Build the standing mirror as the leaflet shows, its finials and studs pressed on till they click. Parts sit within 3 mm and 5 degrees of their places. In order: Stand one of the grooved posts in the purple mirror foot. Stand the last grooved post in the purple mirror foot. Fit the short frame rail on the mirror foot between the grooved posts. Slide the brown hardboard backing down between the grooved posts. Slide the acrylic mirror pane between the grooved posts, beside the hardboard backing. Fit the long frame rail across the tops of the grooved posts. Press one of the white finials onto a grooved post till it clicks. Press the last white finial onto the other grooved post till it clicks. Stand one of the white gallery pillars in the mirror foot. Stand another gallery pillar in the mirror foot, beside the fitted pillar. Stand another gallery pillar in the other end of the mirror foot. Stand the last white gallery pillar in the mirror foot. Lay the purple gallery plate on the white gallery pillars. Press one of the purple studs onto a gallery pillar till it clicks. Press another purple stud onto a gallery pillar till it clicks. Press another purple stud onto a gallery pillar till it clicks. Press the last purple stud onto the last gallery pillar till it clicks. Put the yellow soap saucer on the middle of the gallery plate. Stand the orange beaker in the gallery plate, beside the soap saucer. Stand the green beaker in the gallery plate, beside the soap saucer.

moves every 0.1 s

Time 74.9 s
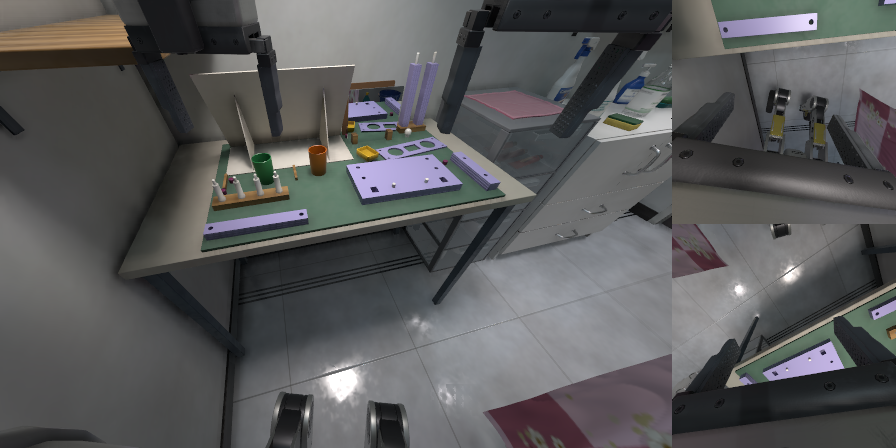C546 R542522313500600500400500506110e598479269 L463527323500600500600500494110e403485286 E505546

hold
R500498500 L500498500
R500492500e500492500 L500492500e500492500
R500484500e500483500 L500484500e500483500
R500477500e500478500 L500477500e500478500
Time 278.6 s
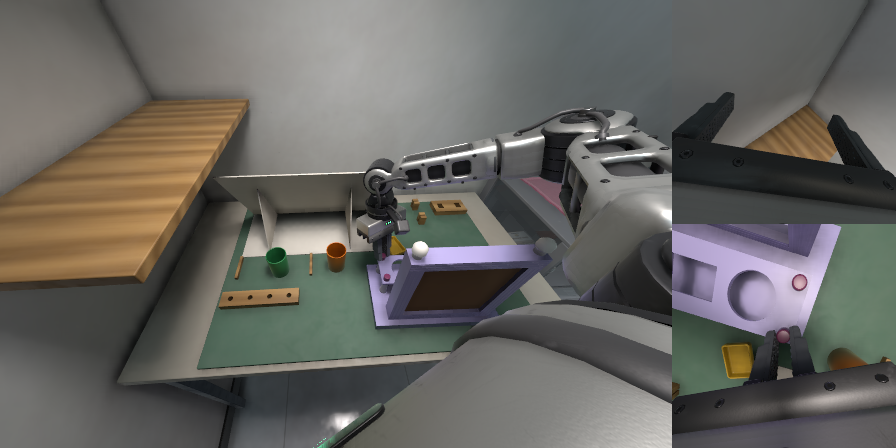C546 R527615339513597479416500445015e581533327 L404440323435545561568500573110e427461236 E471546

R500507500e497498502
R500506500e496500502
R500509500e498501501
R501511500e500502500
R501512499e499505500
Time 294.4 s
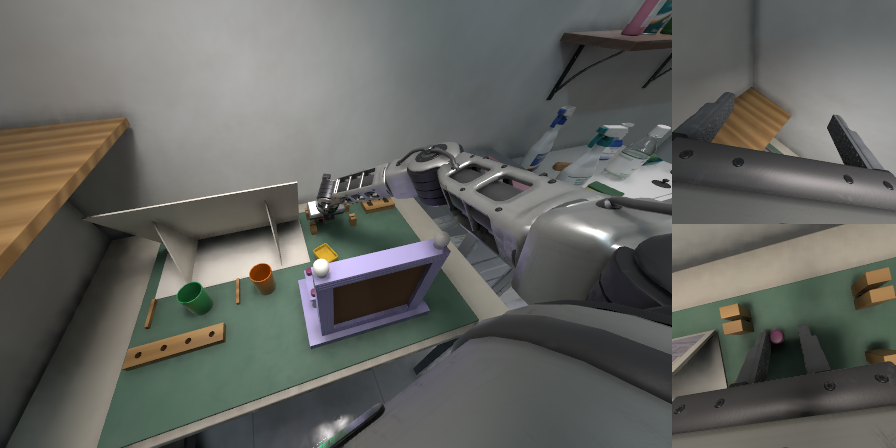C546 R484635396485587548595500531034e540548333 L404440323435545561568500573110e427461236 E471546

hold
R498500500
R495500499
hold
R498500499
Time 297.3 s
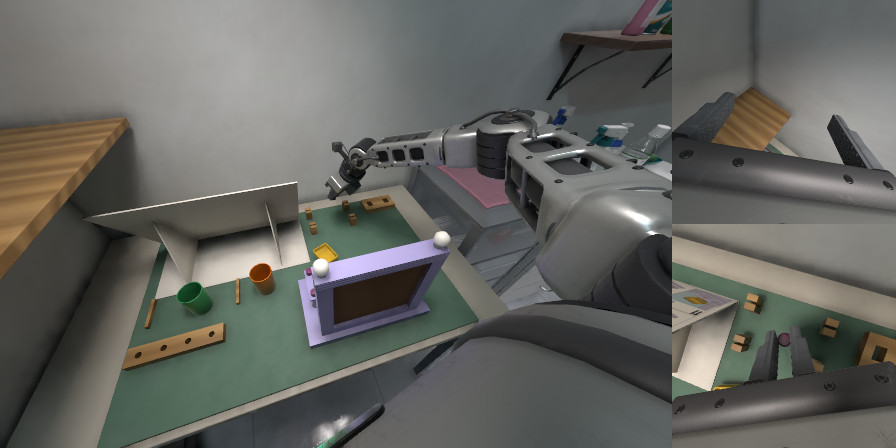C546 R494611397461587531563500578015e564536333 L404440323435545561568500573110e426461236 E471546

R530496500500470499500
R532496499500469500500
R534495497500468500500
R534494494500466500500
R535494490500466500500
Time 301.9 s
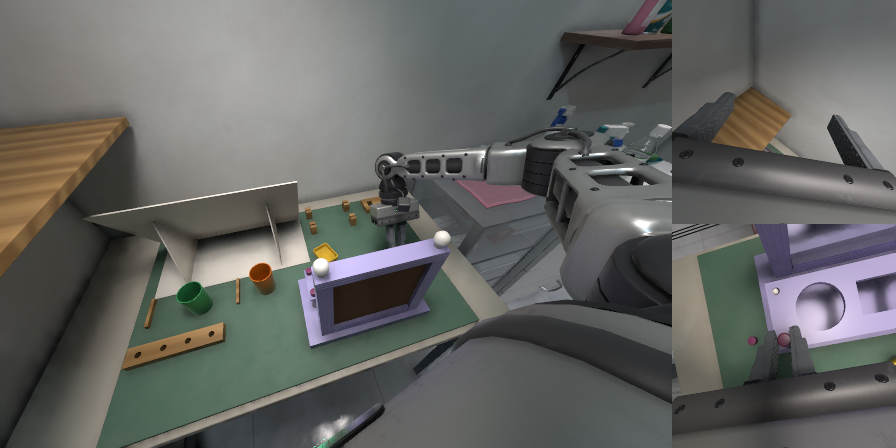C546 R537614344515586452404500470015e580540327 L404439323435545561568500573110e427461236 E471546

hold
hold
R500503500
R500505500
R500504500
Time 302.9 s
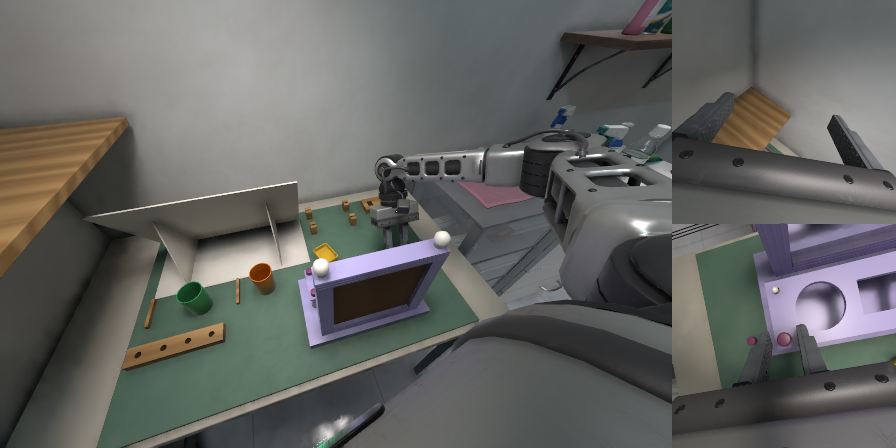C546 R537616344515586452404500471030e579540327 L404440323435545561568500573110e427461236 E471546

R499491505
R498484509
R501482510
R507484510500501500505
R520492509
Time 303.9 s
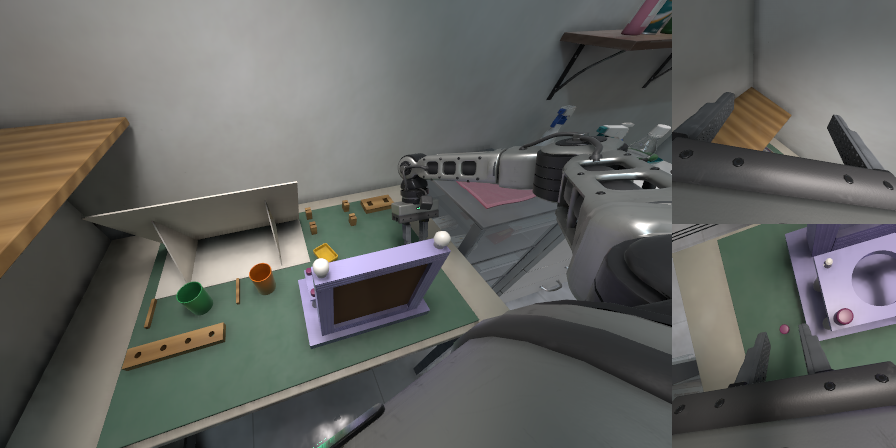C546 R552621350513586451403500475035e584540324 L404440323435545561568500573110e427461236 E471546

R504531500
R501521501501501500500e492506503
R500510501
hold
R500500500
hold
R500501499
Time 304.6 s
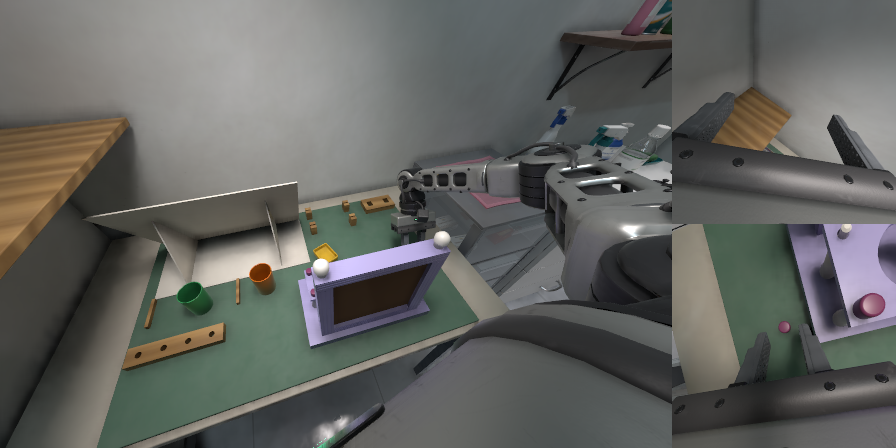C546 R553629350512587451403500476035e580544325 L404440323435545561568500573110e427461236 E471546

R501508495
R502514491
R502515491
R502512493
R501506496
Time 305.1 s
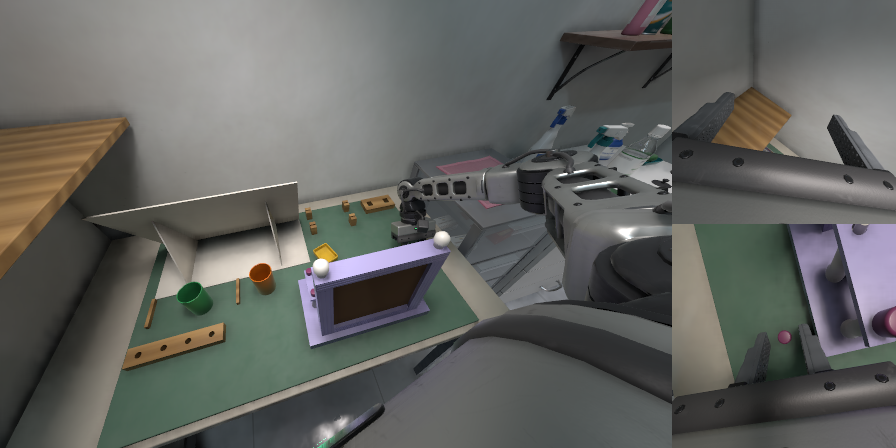C546 R554635347512587451403500476035e581546324 L404440323435545561568500573110e427461236 E471546

R500502499
hold
R500500500500500500465
hold
hold
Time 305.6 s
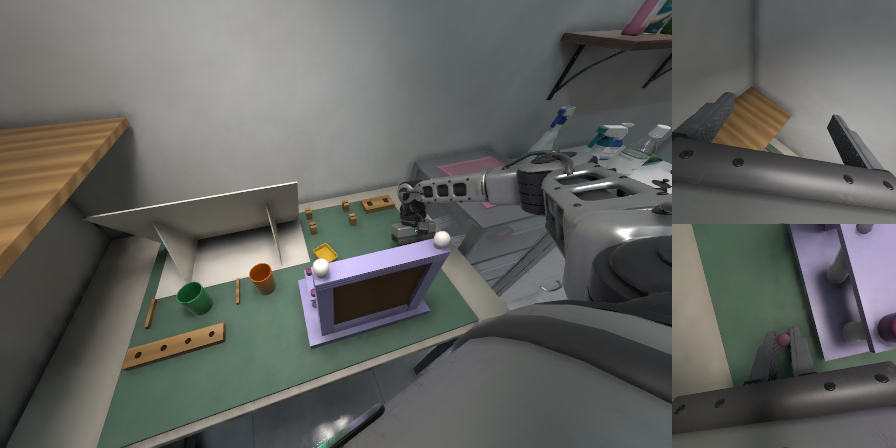C546 R554636346512587452403500476015e581546324 L404440323435545561568500573110e427461236 E471546

hold
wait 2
R500489500
R499476499
R497464496500499500500
R493456491499498500500
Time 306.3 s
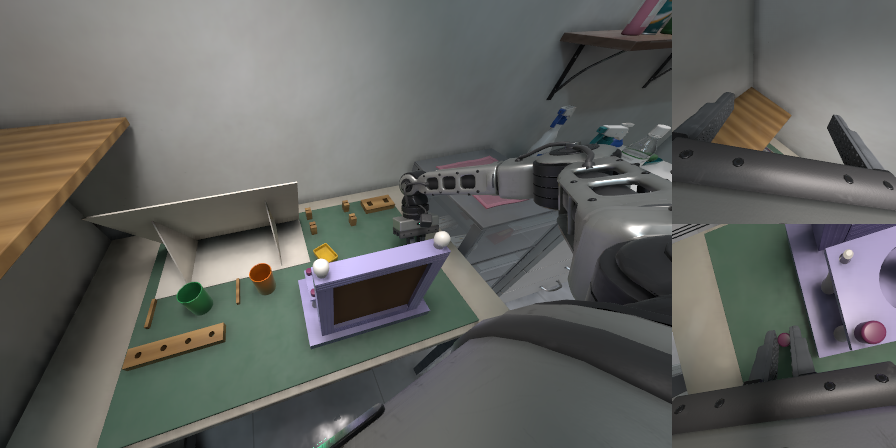C546 R553626346513587452403500475015e585542323 L404440323435545561568500573110e427461236 E471546

R486456483499498500500
R480462475500498500500
R477474471500498500500
R478486472499498500500
R484500480
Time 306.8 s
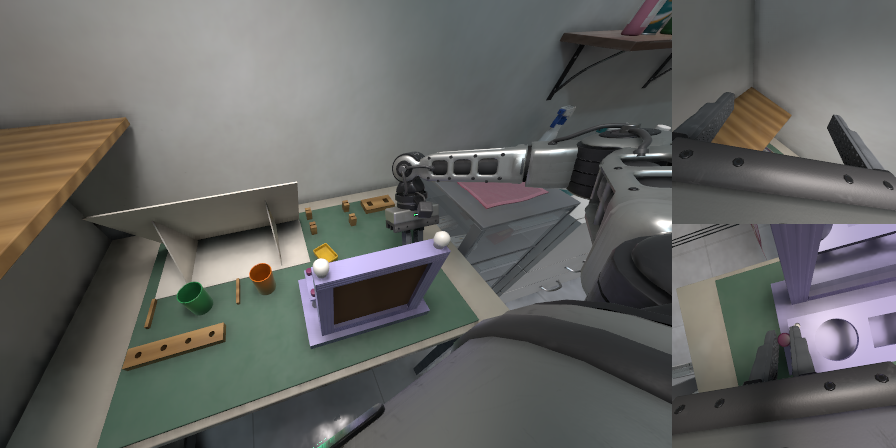C546 R543609333515587453404501471015e591536320 L404440323435545561568500573110e427461236 E471546

R491509489
R497508495
hold
R500501500
hold
hold
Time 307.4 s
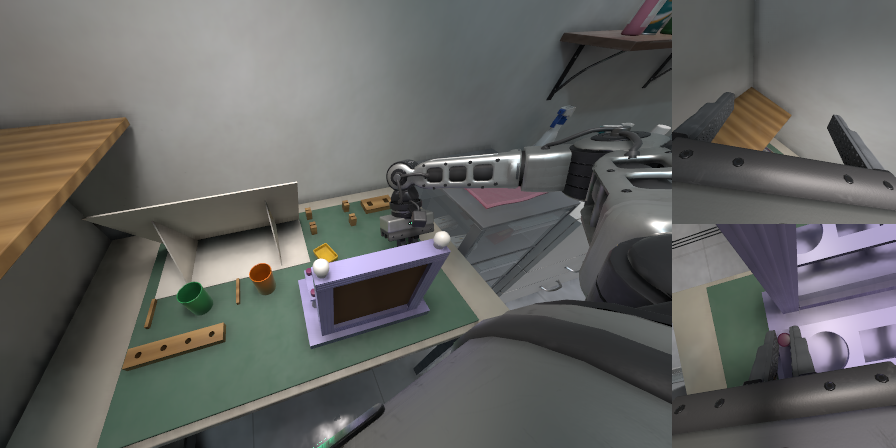C546 R541611330515587452404500471015e590537321 L404440323435545561568500573110e427461236 E471546

hold
R501501500
R501502500
R501504500
R500506500
R500507500
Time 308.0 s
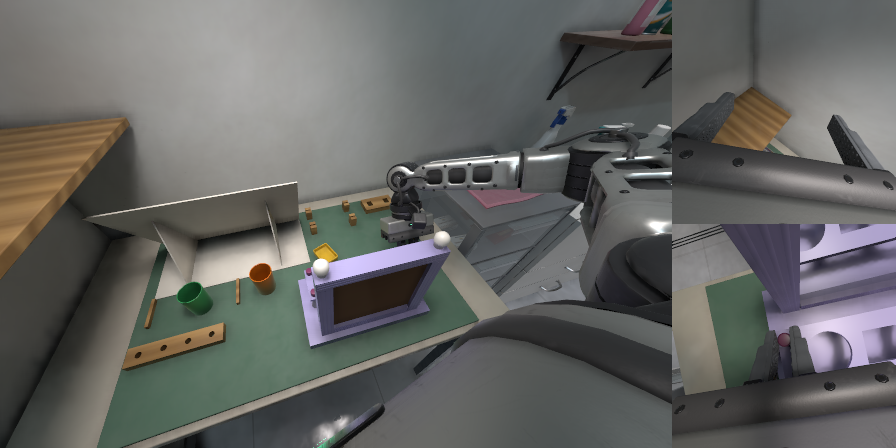C546 R541613330515587452404500471015e590538321 L404440323435545561568500573110e427461236 E471546

R500507500
R500507500
R500507500
R500507500
R500509500
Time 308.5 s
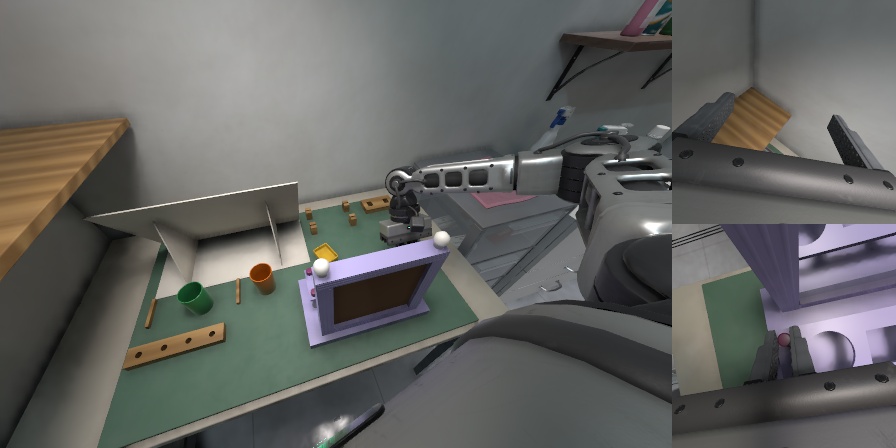C546 R541615330515586452404500471015e589539322 L404440323435545561568500573110e427461237 E471546

R501511500
R501512500
R501512499
R501509499
R501502499
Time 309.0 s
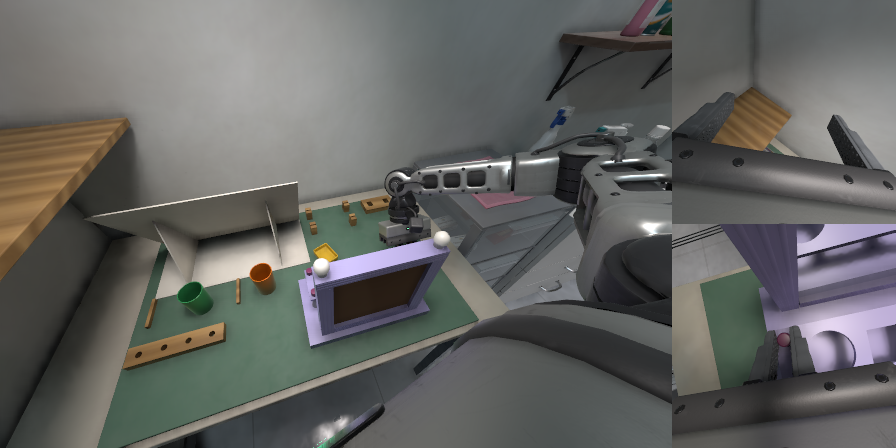C546 R541616330515586452404500471015e589539322 L404440323435545561568500573110e427462237 E471546

R501495499
R501494500
R500496500
hold
hold
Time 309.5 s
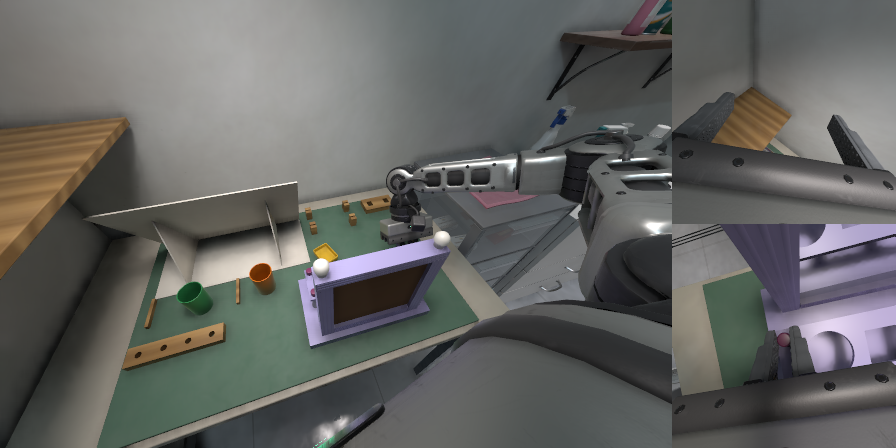C546 R541614330515587452404500471015e590538321 L404440323435545561568500573110e427461236 E471546

R500494500e500494501
R500489500
R500491500
hold
hold
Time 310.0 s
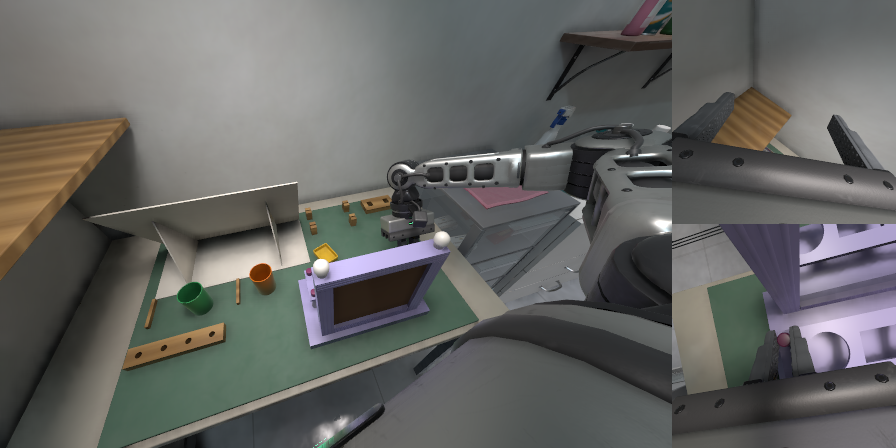C546 R541611330515587452404500471015e590536321 L404440323435545561568500573110e426461236 E471546

hold
R500502500
R500504500500500501500
R500506500
R500506500
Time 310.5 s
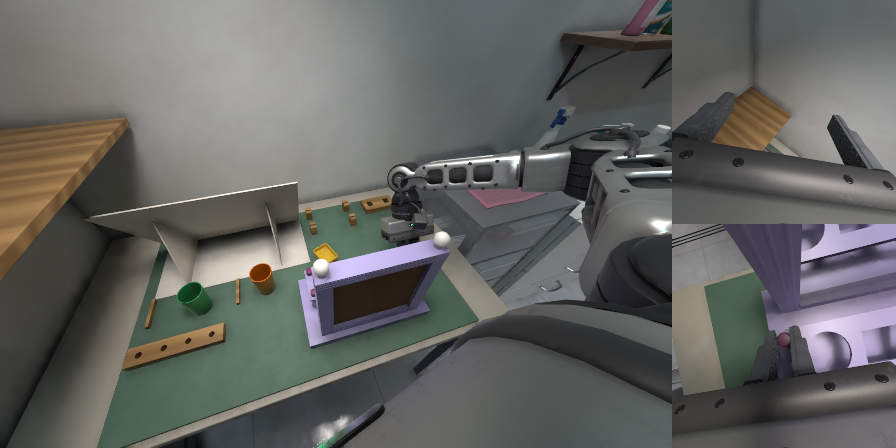C546 R541613330514587452404499471015e590537321 L404440323435545561568500573110e426461236 E471546

R500507500
R500507500
R500505500
R500503500500500500511
hold
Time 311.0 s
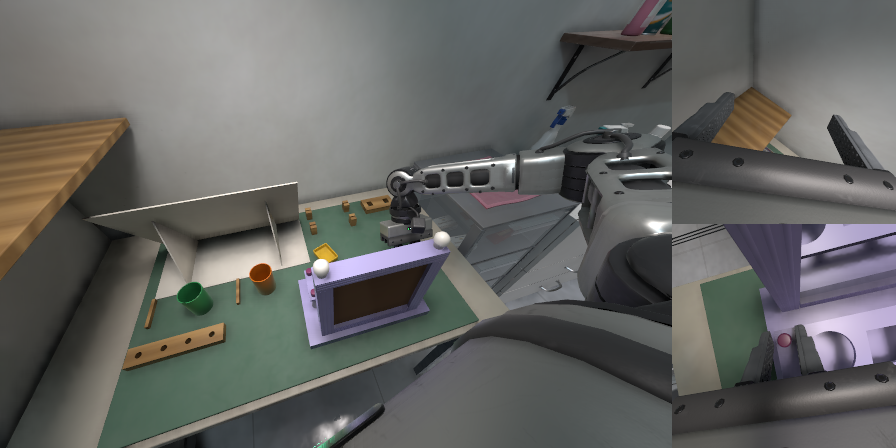C546 R541616330514587452404499471026e589538321 L404440323435545561568500573110e426461236 E471546

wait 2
R500499500
R500493500
R500487500
R501490498
R502497496
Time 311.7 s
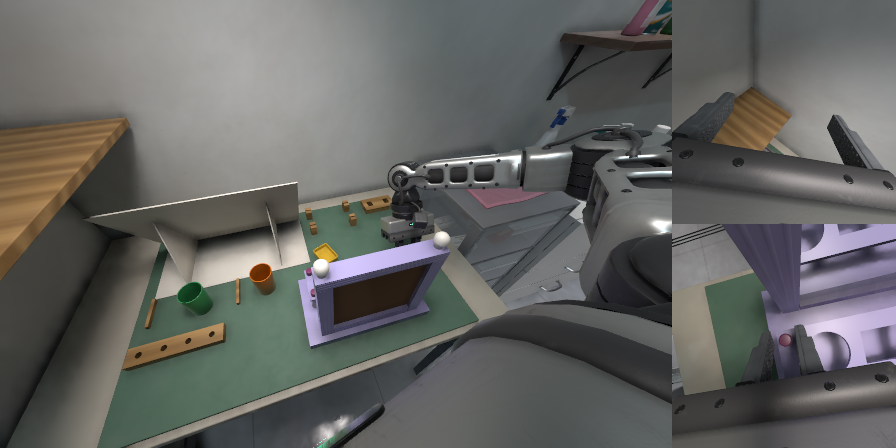C546 R542612329514587452404499471026e591537320 L404440323435545561568500573110e426461236 E471546

hold
hold
R500500500500500500474
hold
hold
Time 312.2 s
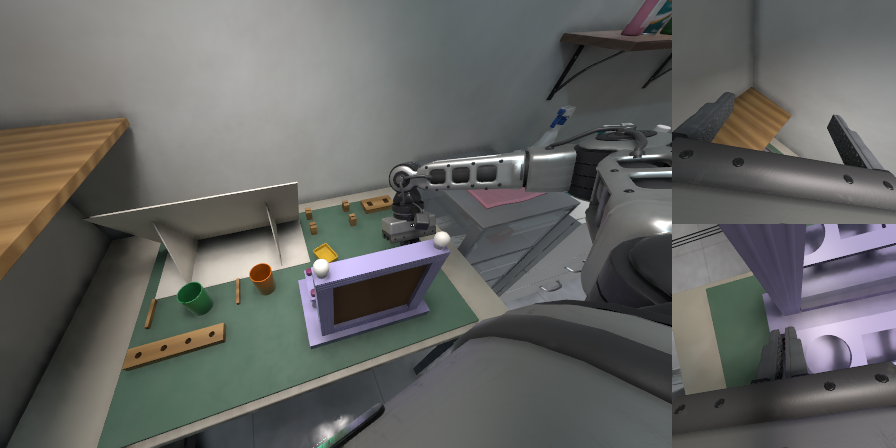C546 R542612329514587452404499471000e591536320 L404440323435545561568500573110e426461236 E471546

hold
hold
R500502500
R500504500
R500506500
R500507500
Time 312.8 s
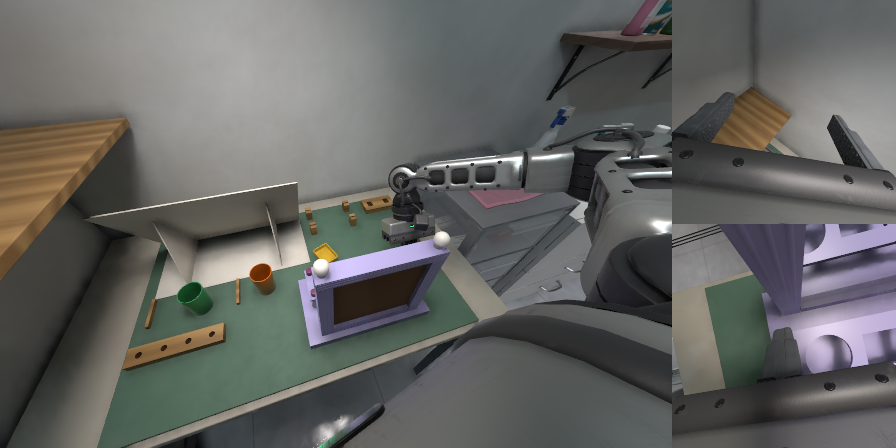C546 R542613329514587452404499471000e591537320 L404440323435545561568500573110e427461236 E471546

R501510500
R501512500
R501515499
R501516499
R501517500
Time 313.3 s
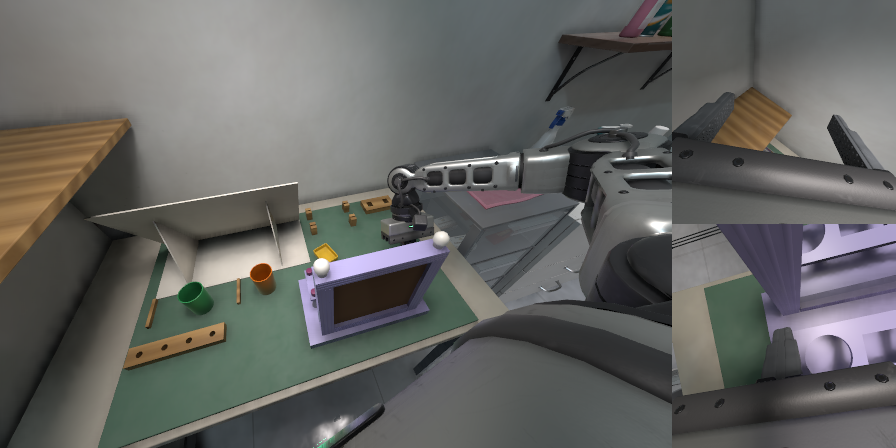C546 R542613330514586452404499471000e590537322 L404440323435545561568500573110e426462237 E471546

R501515500
R502506499
R502498500
R500496501
R498496502501500500526
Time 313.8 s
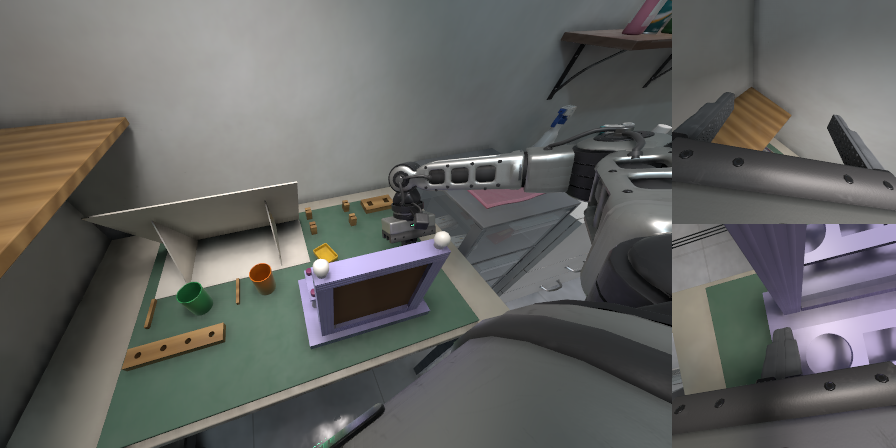C546 R542612329514587452404499471000e591537320 L404440323435545561568500573110e427461236 E471546

R498498502
hold
hold
R500501500
R500506500
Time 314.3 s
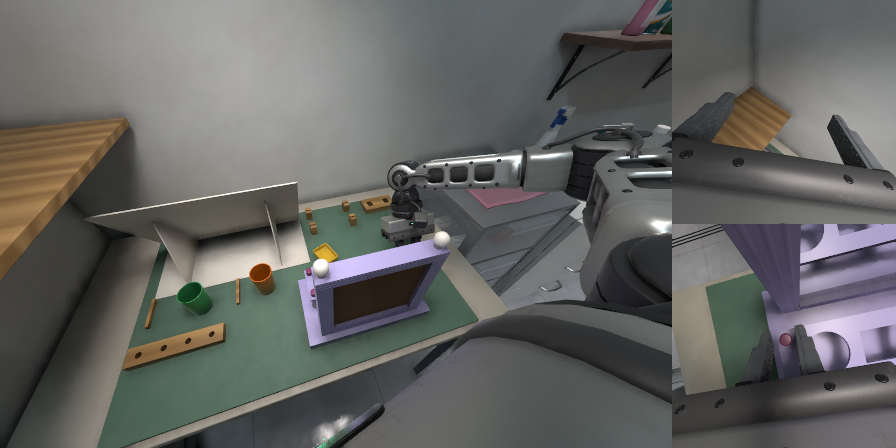C546 R541612330514587452404500471026e590537321 L404440323435545561568500573110e427461236 E471546

R500511500
R500510500
R500505500
R500502500
hold
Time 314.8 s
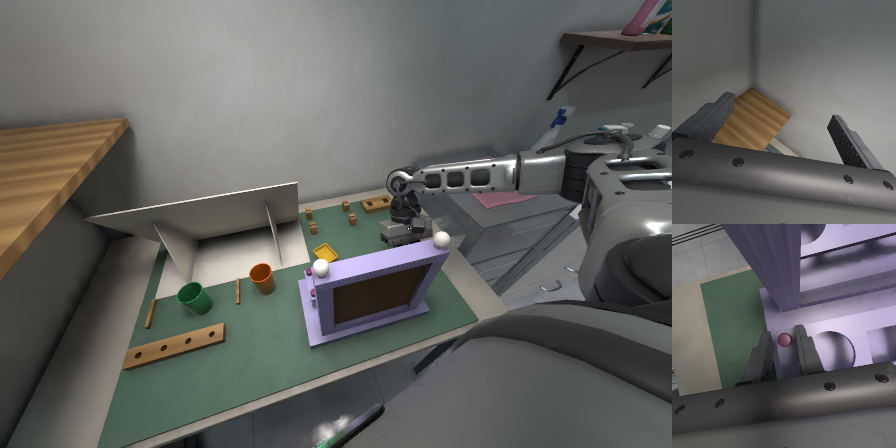C546 R541616330514587452404500471026e590538321 L404440323435545561568500573110e427461236 E471546

hold
R500500500500500500474
hold
hold
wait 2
R500499500
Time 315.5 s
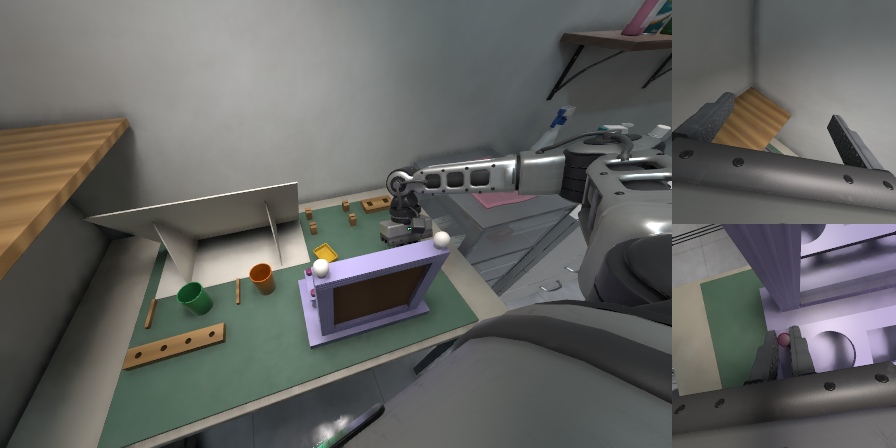C546 R541616330514587452404500471015e590538321 L404440323435545561568500573110e426461236 E471546

R500497500
hold
hold
hold
R500502500
R500504500
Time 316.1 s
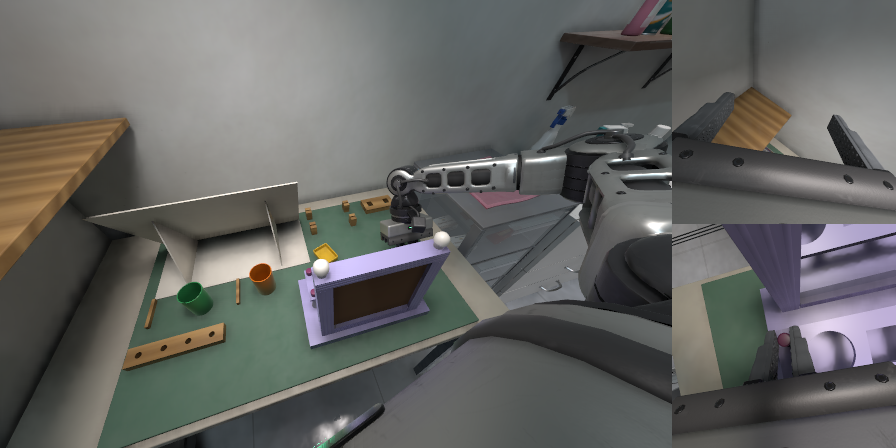C546 R542615330514587452404500471015e590538321 L404440323435545561568500573110e426461236 E471546

hold
R500501500500500500515
hold
hold
hold
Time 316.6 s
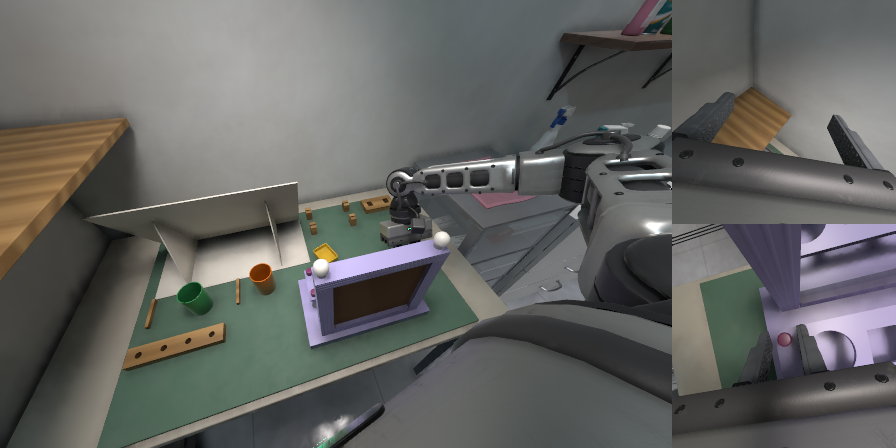C546 R541616330514587452404500471030e589538321 L404440323435545561568500573110e426461236 E471546

R500498500
R498492504
R496484509500501500500
R493480513500505500500
R487480516500510500500
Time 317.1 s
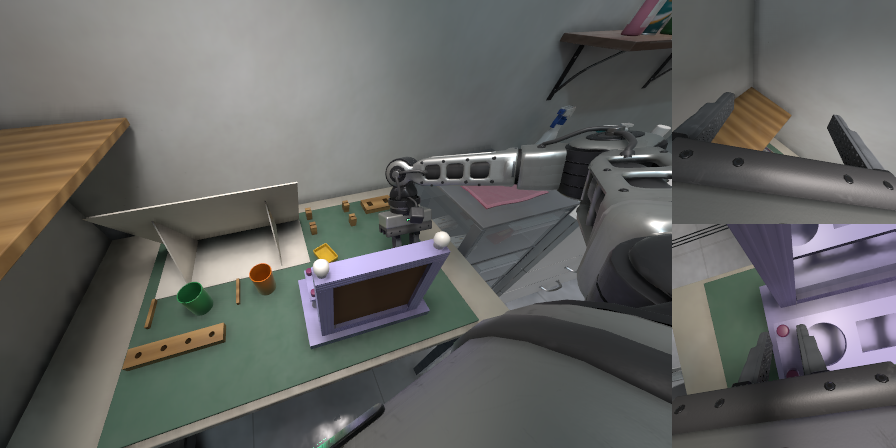C546 R540610333512587452403500475030e589537322 L404440323435545561568500573110e426461236 E471546

R475486518499516500500
R463495520500523500500
R455503521500527500500e475504515
R452508521500528500540
R451512521500529500540
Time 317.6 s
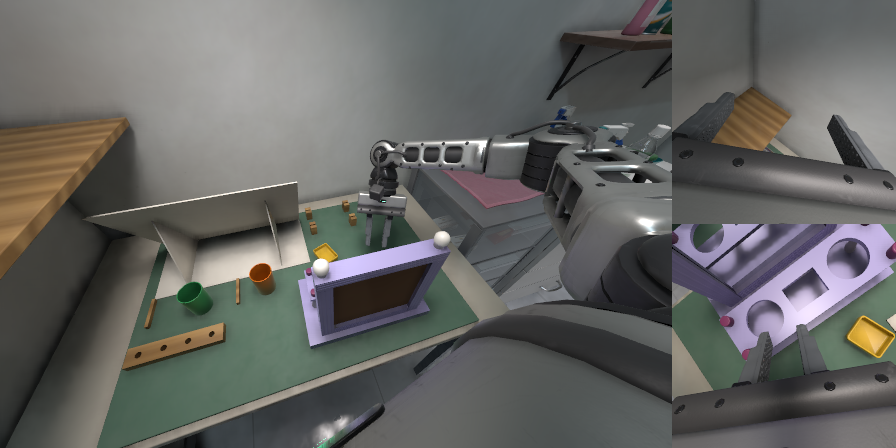C546 R519608344492587451401500517038e578538328 L404440323435545561568500573110e427461236 E471546

R451515520500529500540
R453518520501529500527
R456522520501529500500
R464527517500527500500
R473530512500523501500
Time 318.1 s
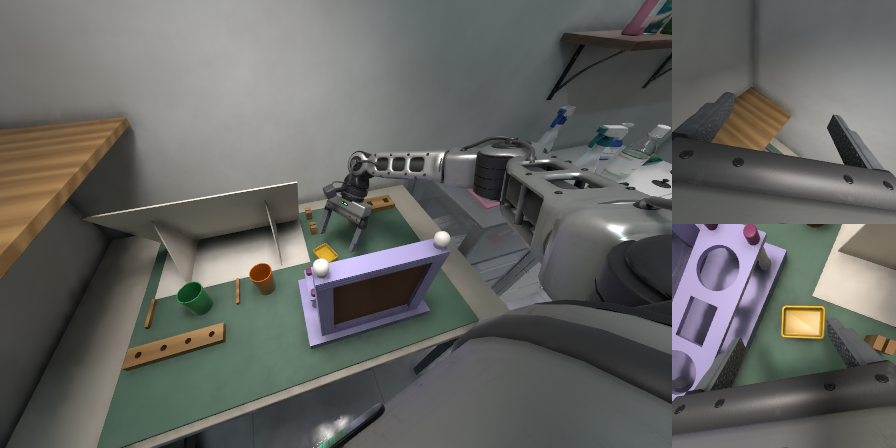C546 R495619354468586461424501565096e564546331 L404440323435545561568500573110e427461236 E471546

R484526507501517501500
R494518504501512500500
R499510502501506500500
hold
hold
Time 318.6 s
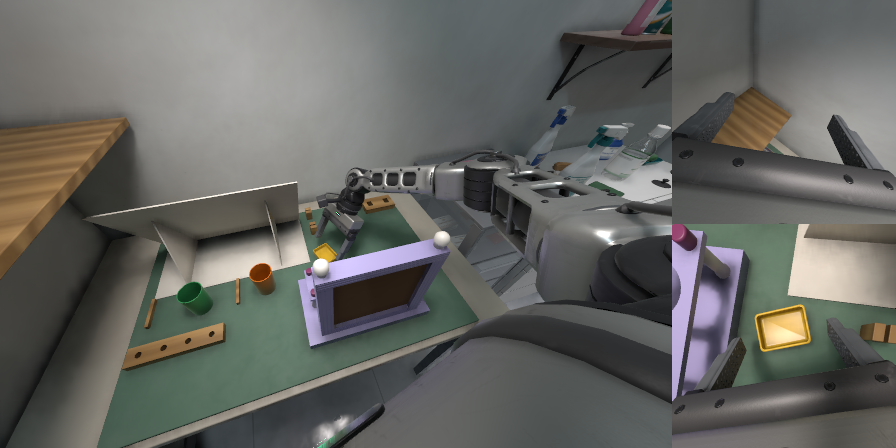C546 R490627356461586469438500579096e562550330 L404440323435545561568500573110e427461236 E471546

hold
R497508497
R493516494
R493516494
R495512496
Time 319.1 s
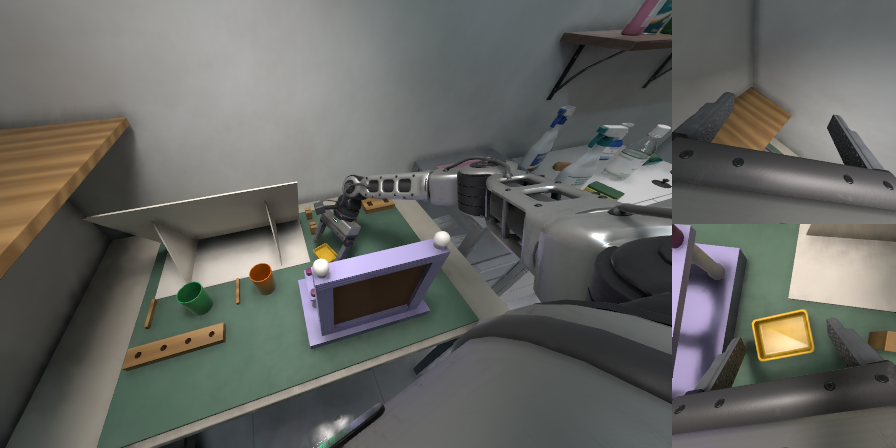C546 R488632354461586469438500579096e560553330 L404440323435545561568500573110e427461236 E471546

R497507498
hold
hold
R500500500500500500467
hold
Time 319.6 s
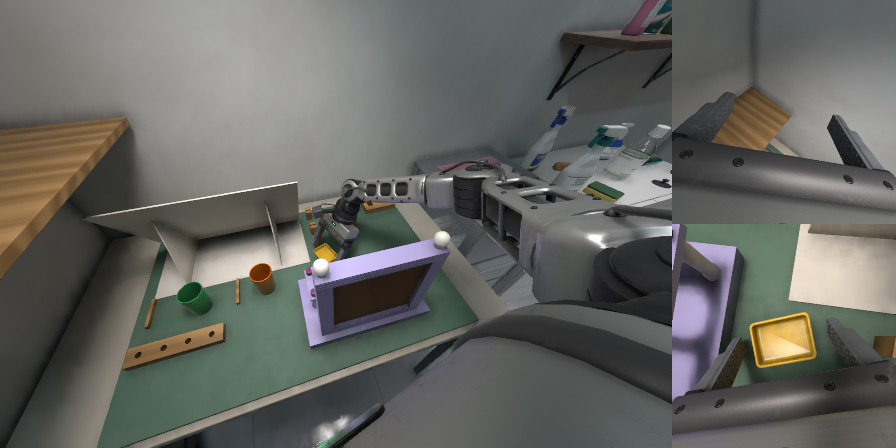C546 R487634353461587469438500579091e559554330 L404440323435545561568500573110e427461236 E471546

hold
hold
hold
hold
R501490499500498500500
R501479499500494500500
